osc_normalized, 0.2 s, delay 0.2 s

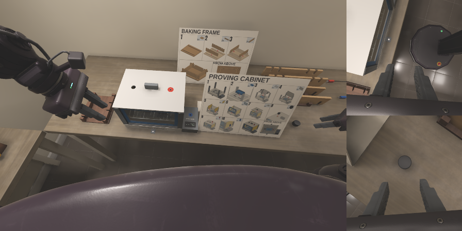R 340 -715 108, 31 18 -93, 50 -87 -1, 48. L 346 177 345, 0 -36 -93, -100 0 0, 32. Base. Head -6 60. Camera 113 -8 687, 50 -5 -87, -10 -100 0

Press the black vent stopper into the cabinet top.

[0.002, -0.002, 0.001, 0.000, 0.000, 0.000, 0.12, -0.001, 0.002, 0.000, 0.000, 0.000, 0.000, 0.42, -0.077, -0.037, 0.035, 0.000, 0.000]
